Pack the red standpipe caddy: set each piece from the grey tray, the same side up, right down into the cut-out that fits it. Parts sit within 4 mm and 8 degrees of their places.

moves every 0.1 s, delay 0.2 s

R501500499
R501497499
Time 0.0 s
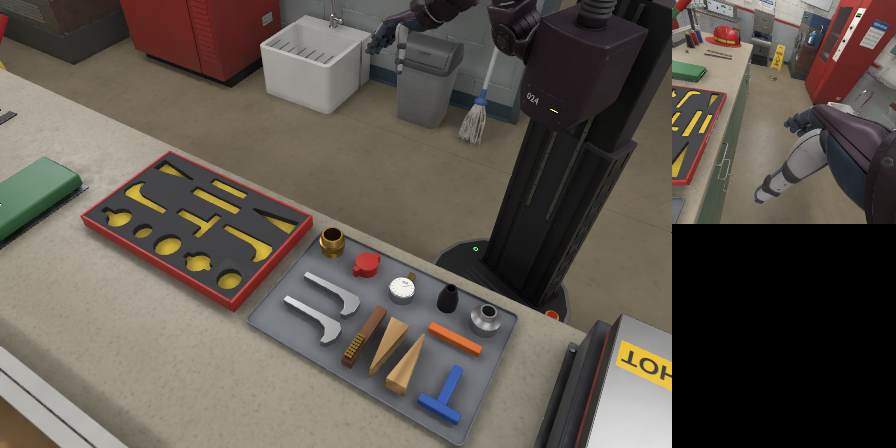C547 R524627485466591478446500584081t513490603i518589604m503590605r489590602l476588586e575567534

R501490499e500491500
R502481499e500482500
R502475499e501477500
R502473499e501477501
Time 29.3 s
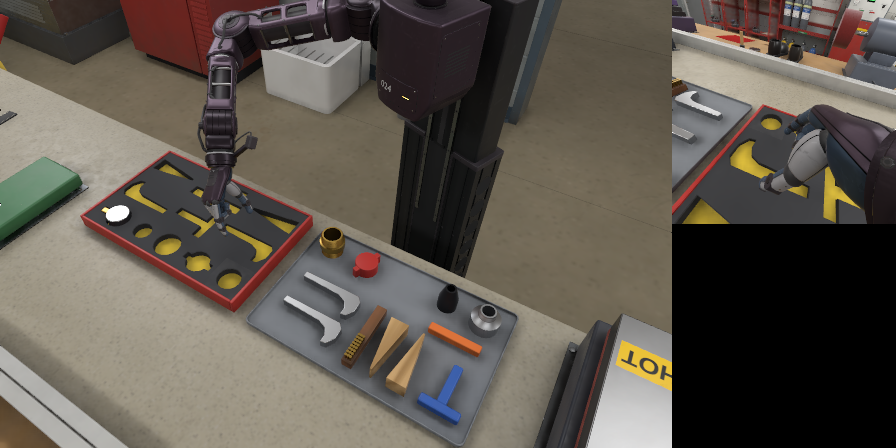C547 R447690430542587473447499415045t512500604i512578605m505537562r492534555l482533550e441634527

B482550500
B484544500
B486537500
B489528500
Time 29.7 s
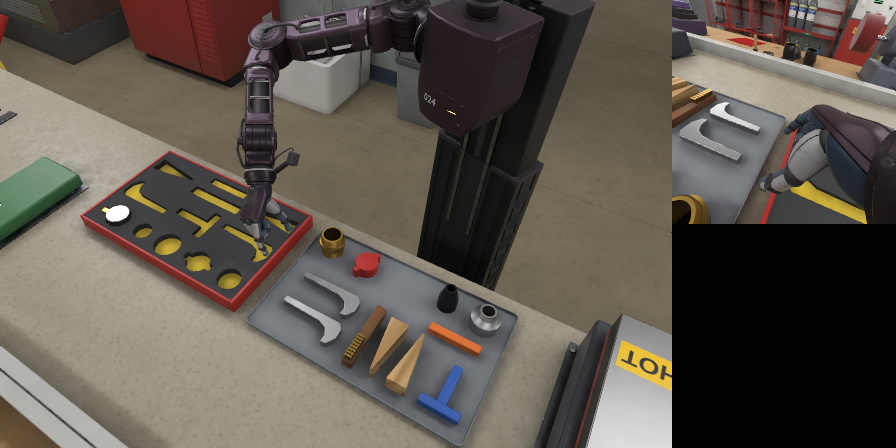C547 R471690415542587473447499415045t512500604i512578605m505537562r492534555l482533550e463634513

B493519501
B497510501
hold
hold
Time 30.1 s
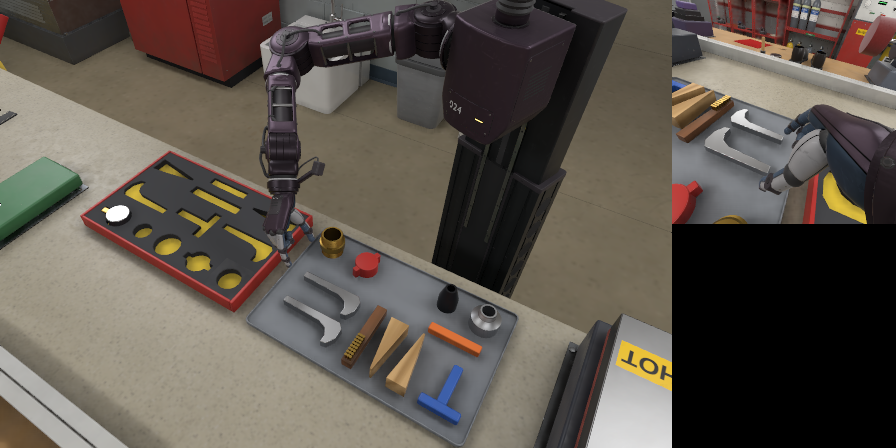C547 R481689409542587473447499415045t512500604i512578605m505537562r492534555l482533550e474634506

hold
hold
hold
R508499507
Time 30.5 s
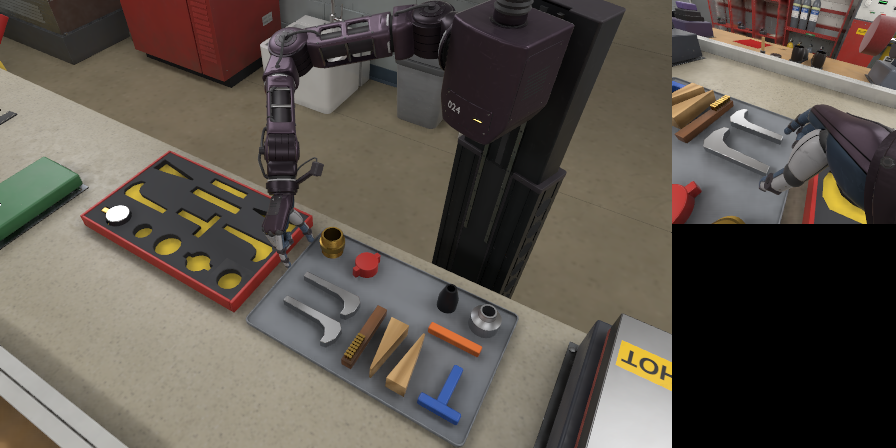C547 R481690409542587473447499415045t512500604i512578605m505537562r492534555l482533550e475634506

R515500517500500499500
R525500529
R533500537500500498500
R533503536
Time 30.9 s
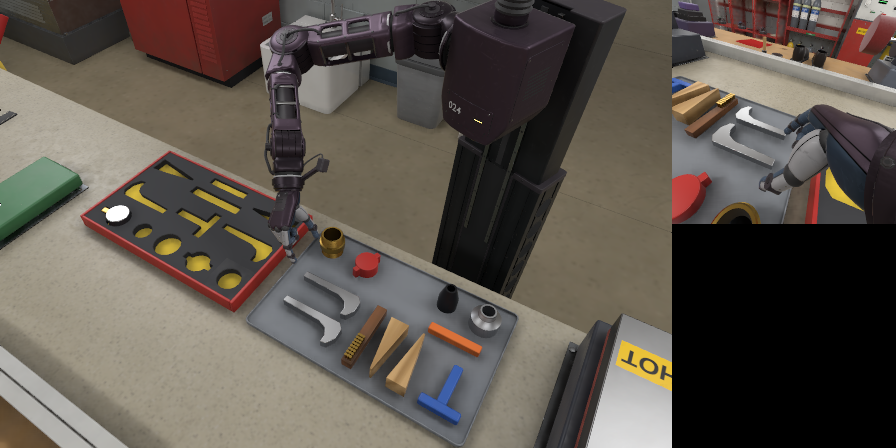C547 R483690412542587473447499415045t512500604i512578605m505537562r492534555l482533550e475635509

R527507529
R517509516500500499500
R507509506
R502506500
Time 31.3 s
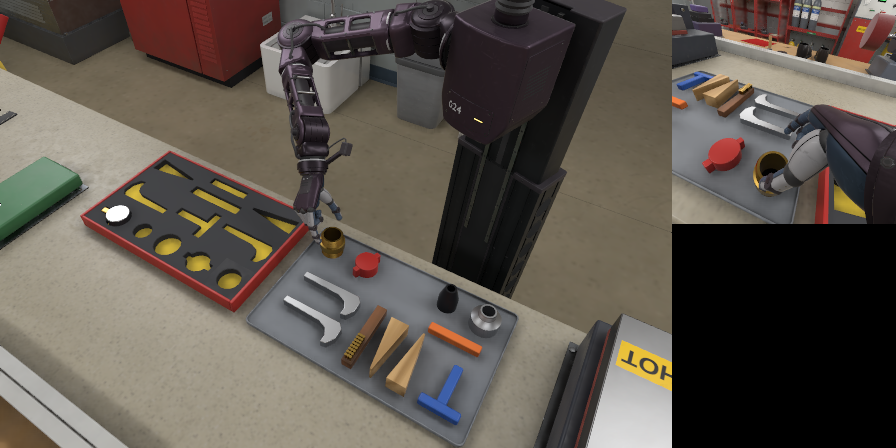C547 R496691427543586473447500415045t512500604i512578605m505537562r492534555l482533550e478638522

hold
hold
R501500500
hold
hold
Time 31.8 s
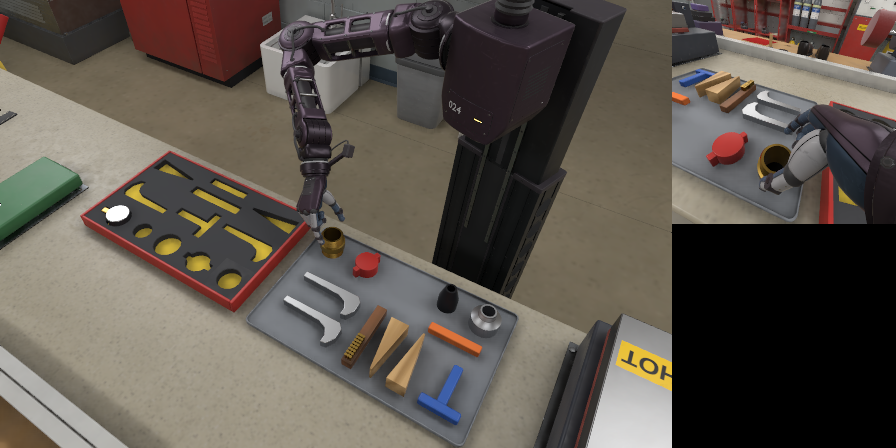C547 R497693427544585473447500415045t512500604i512578605m505537562r492534555l482533550e479639524

hold
hold
R500500499
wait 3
R501507499t500505500i500495500
R501515498
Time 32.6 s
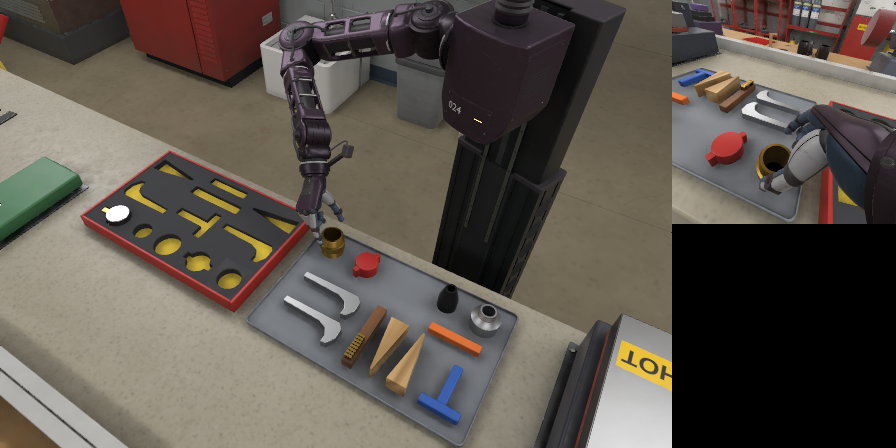C547 R496694427544585473447500415045t512500604i512578605m505537562r492534555l482533550e479639523

R501517498
R500513499t500504500i500495500
R501506500t500504500
Ri500495500
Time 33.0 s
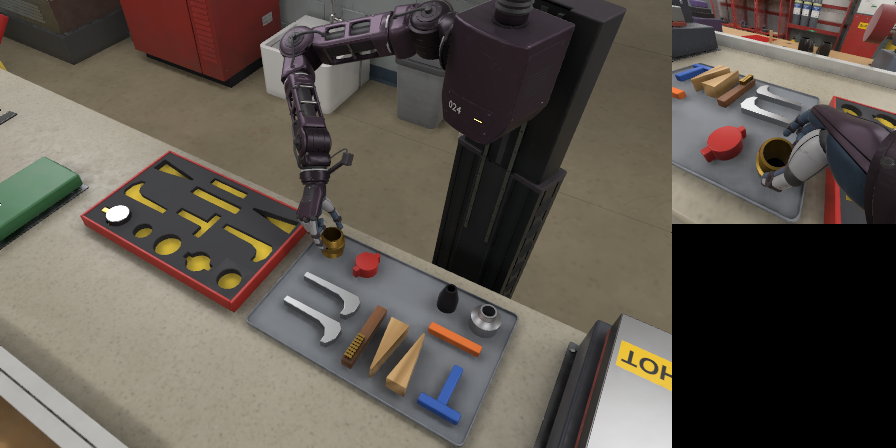C547 R496699427544585473447500415038t512504604i512574605m505537562r492534555l482533550e479642522

Rt500498500i500495500
Ri500495500
Ri500495500
Ri500495500
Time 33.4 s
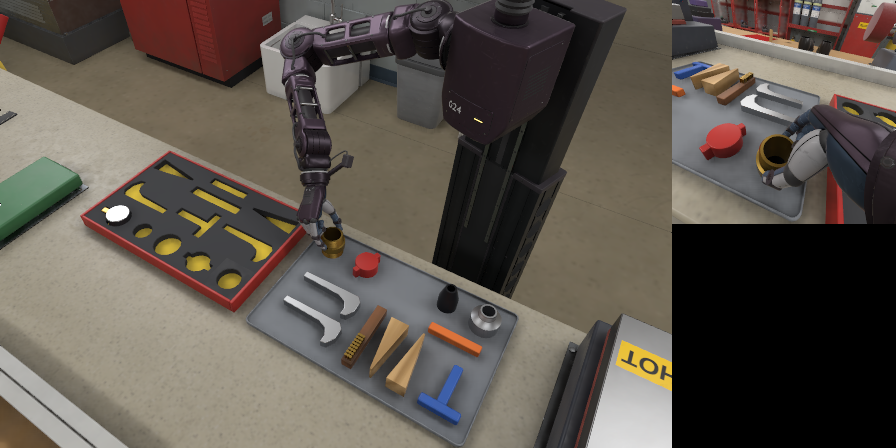C547 R496700427544585473447500415034t512505604i512567605m505537562r492534555l482533550e480643522

Ri500495500
Rt501505500i501496499
Rt501510500i502492499m500500498r500500498l500500498
Rt501512500i502489498m500500497
Rr500500497l501500498
Rt501512499i501487498m500500497l501501498
Rr500500498
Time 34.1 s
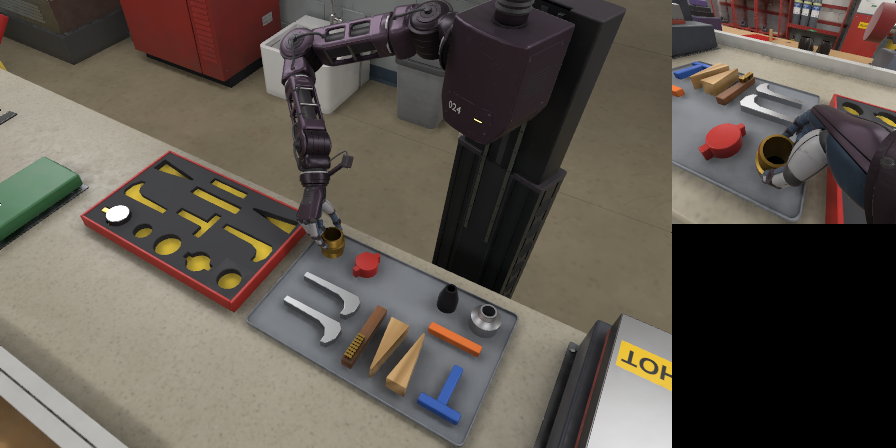C547 R496700427544585473447500415031t513507605i513564605m505537560r492534553l482533548e480643522

Rm500500497r500500498l500500498
Ri501488498r499500498l500500498
hold
Rm500500498r500500498l500500498
Rt501513499i501485497m500500498r500501498
R501494500t501515499i502484497m500500498l500501499
R500487499m500501498r500501499l500501499
R492474495500501500500r500501499e494480498
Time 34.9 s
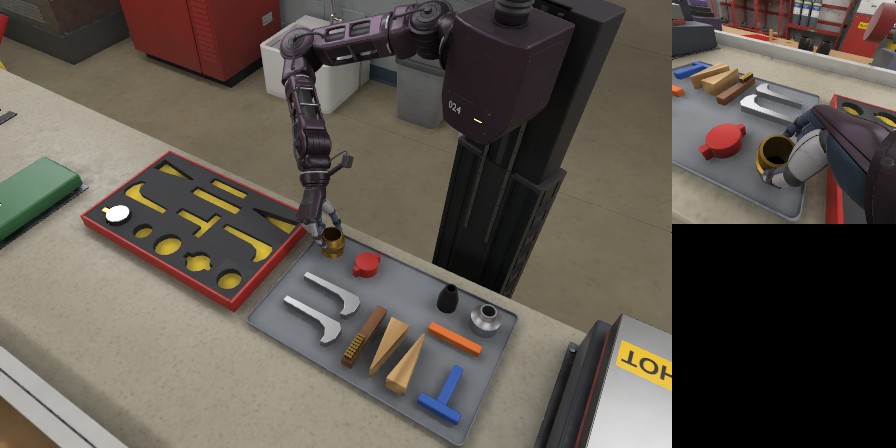C547 R496700427544585473447500415030t513507604i513563605m505537555r492534549l482534544e480643522

R481465490501502499500l500501499e492474494
R467468483502504498500e491474487
R456478478503506498500
R450489475504507498500
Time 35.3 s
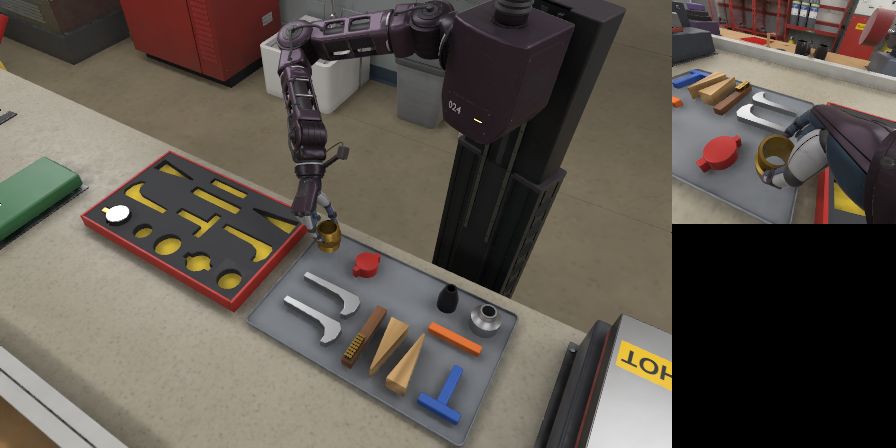C547 R494693426544585472446500416031t512507604i513563606m505538553r492535548l482535543e478636521

R448494474504508497500
R448497474504508497500
R449498475503508498500t503516499r500501499
R449499475503508498500
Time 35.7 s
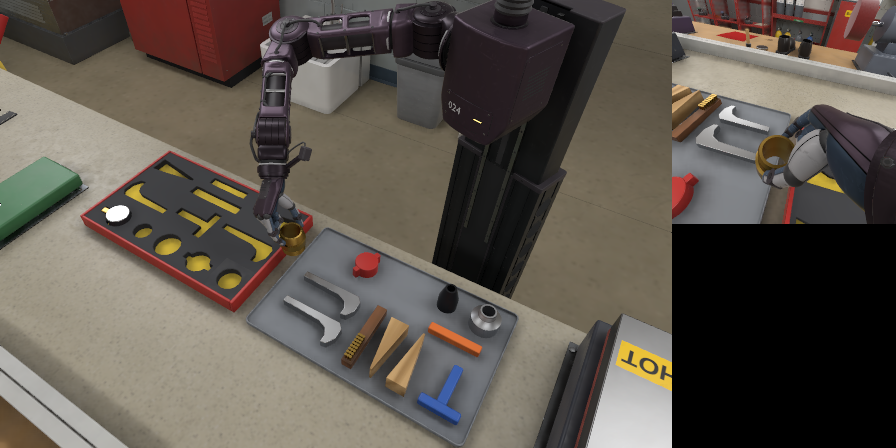C547 R473686416545585473439508421031t512507604i513563606m505538553r492535547l482535543e475631511

R450500476503508498500
R457504479503506498500
R466508483502505499500
R482511491
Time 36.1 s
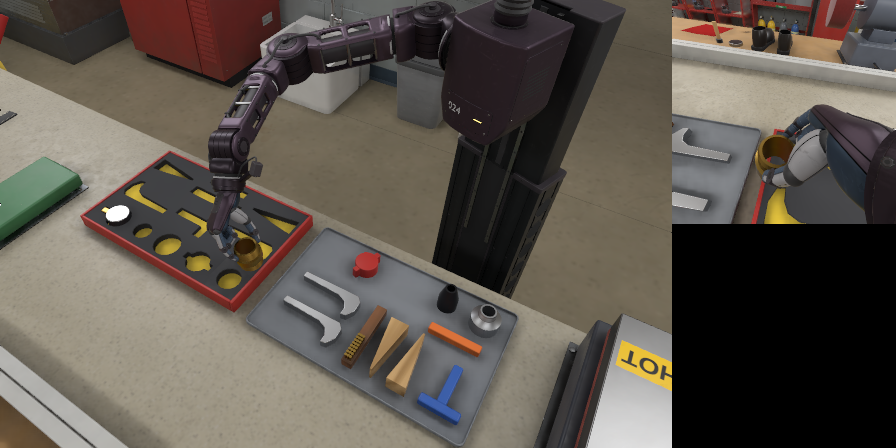C547 R454686407546584472432513428030t512507605i513563606m505538553r492536547l482535543e475634494

R495510497501502500500
R501506501
hold
hold
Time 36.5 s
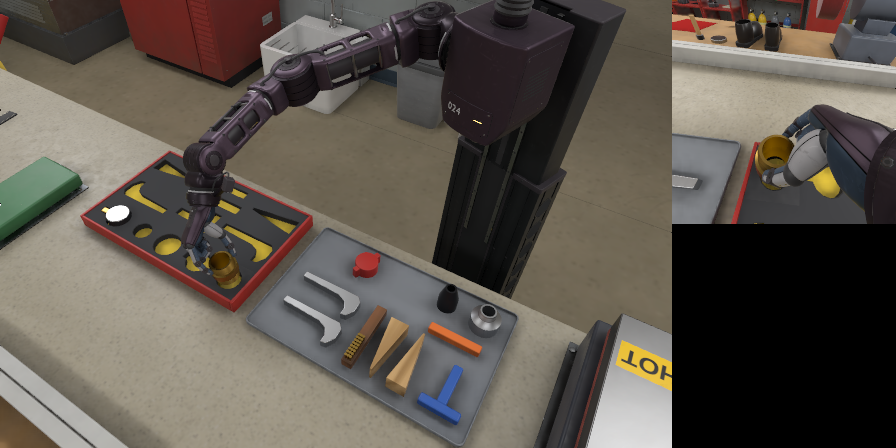C547 R442690401547584472429517432030t512507605i513563606m505538553r492536547l482535542e478637482

Rt504515498i501484496
hold
hold
hold
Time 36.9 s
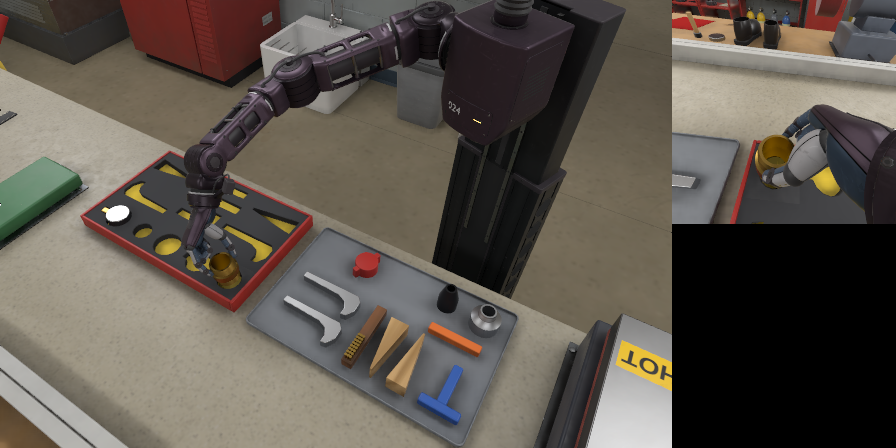C547 R442691401547584472428517432030t513507605i513563606m505538553r492536547l482535542e479638481

Rt501516499i502485497
R502497500
hold
R502497501
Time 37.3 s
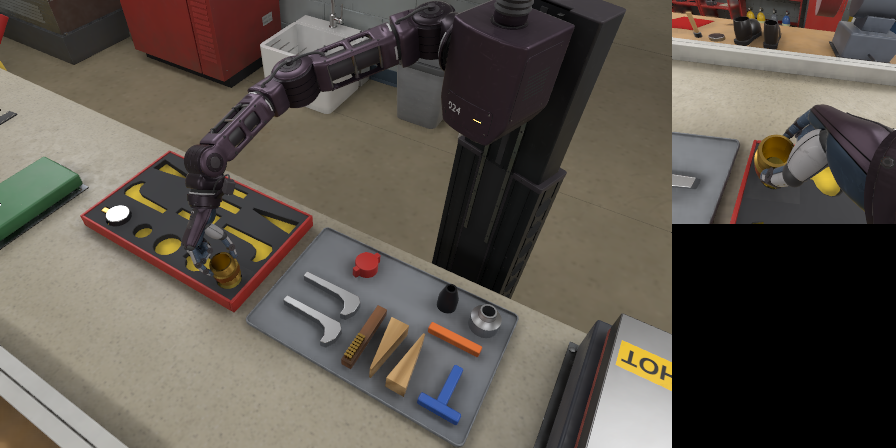C547 R442691401547584472428517432031t515507604i512562605m505538553r492536547l482535542e479638481

hold
Rt500515499
hold
R502499500499500501500
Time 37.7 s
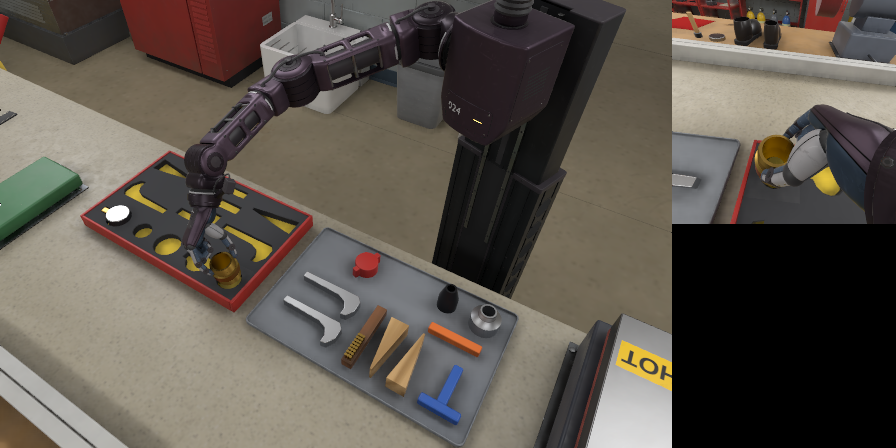C547 R442691401546584472428517432030t514507605i512563605m505538553r492536547l482535542e478638482

R502501501499500502500
R502503502499500502500
R502504501499500501500
R501504499
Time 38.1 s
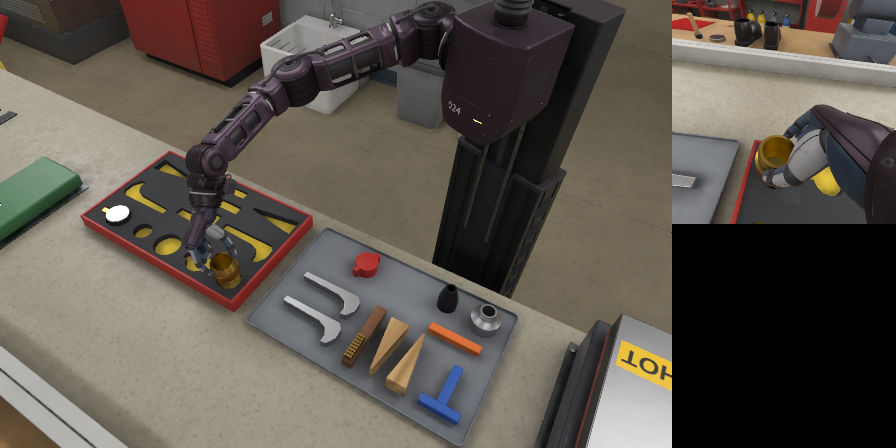C547 R442691401545584471428516432031t512507605i512563605m505538553r492536547l482535542e478638483

R500502498
R500501499499500501500
R502501501497500503500e498499506
R503501503495500506500
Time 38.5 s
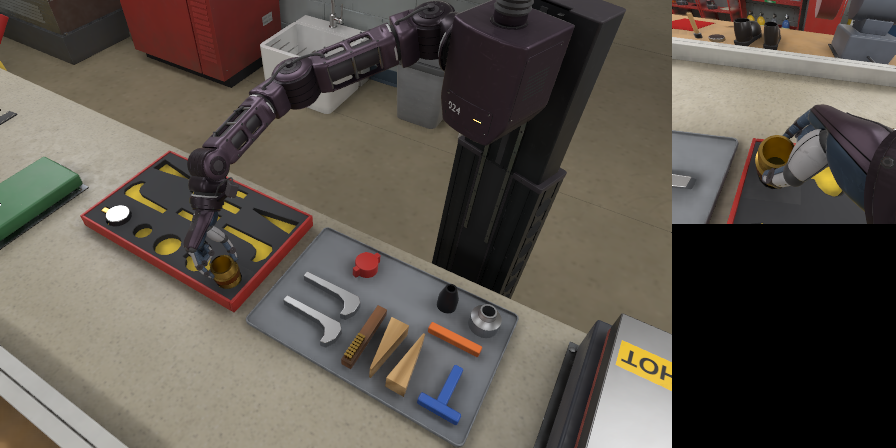C547 R442693401545584470428514432031t512507605i512563605m505538553r492536547l482535542e479640482

R504500504494500507500
R505502503494500507500
R505503502495500505500
R504503502496500504500
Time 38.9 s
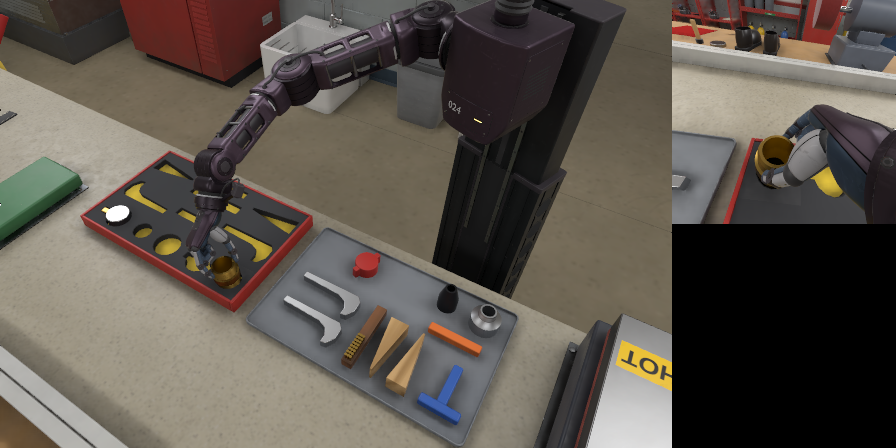C547 R442694401540585466428507431031t513507605i512562605m505538553r492536547l482535542e478640487

R503503502
R503502501
R502501500
hold
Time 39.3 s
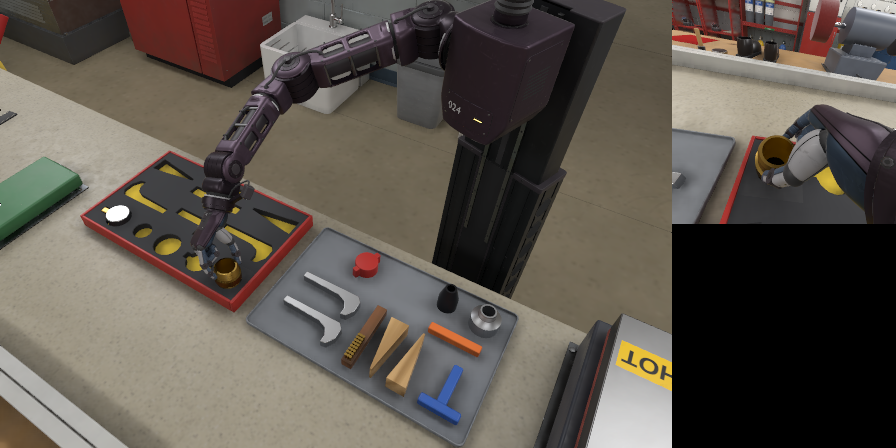C547 R443696402534585461427497431031t512507605i512562605m505538553r492536547l482535542e477642491

hold
R502498500t500515499i502486497
Rt500507500i501494499
R502492500t500499500i500501500
R502486500t501497500i500503500
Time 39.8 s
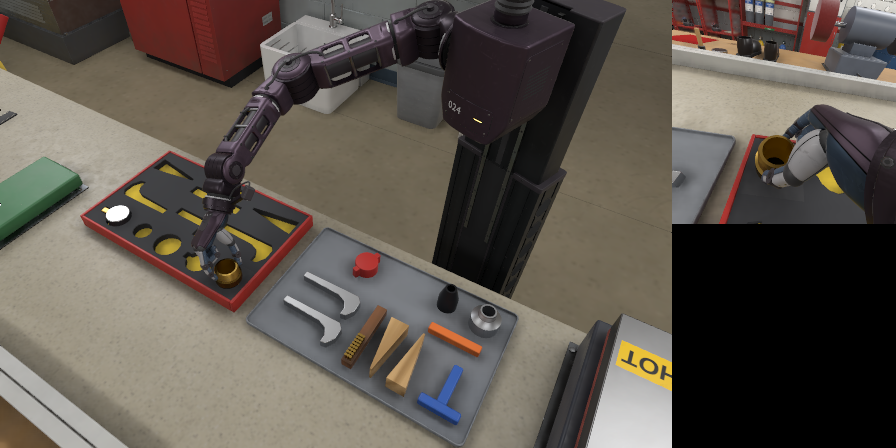C547 R443697402534585461427498431031t512507605i512562605m505538553r492536547l482535542e478642491

R501483500t501495500i500504500
R502486501t501490500i501515500m500499503r500499501l500499501
R501491500t500495500i501512500m500500505r500498505l500498505
Rt500501500m500500505r500499504l500499503
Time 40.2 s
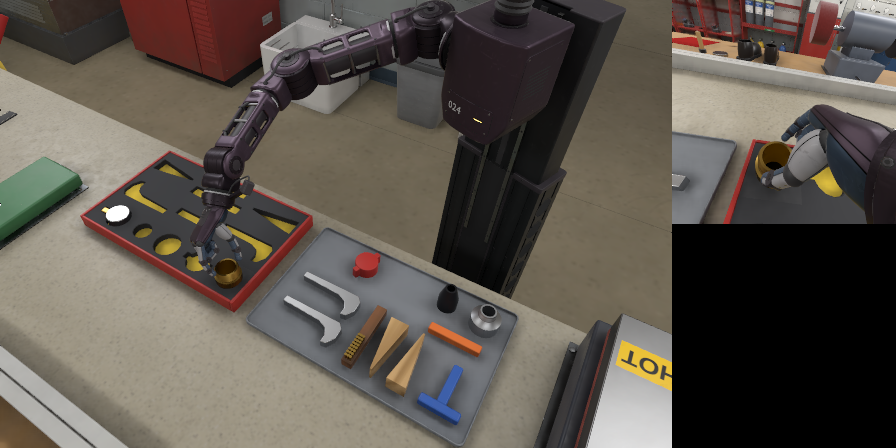C547 R443693402534585461427497431035t513504605i512565605m505538553r492536547l482535542e477639492

Rm500500505r500499503l501498503
R502499500m500499504r500499504l501499503
Rm500499504r500499504
Rm500500502
